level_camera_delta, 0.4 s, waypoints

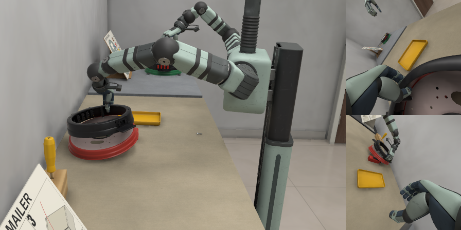R -8 315 1893, -15 98 -10, -80 -18 -58, 44, tips 12 11 105, 17 68 105, 3 67 106, -10 68 102. L -235 496 1450, 0 100 1, -14 1 -99, 6, tips 13 -31 103, 17 -49 104, 4 -50 104, -11 -47 102. Base. Camera 611, 2 33 94, 100 -5 0

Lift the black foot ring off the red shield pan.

R500500500t500501500i500500500m500500500r500500500 L499487494498500500494t501476489i500517492m500506497r501505498 B500500500
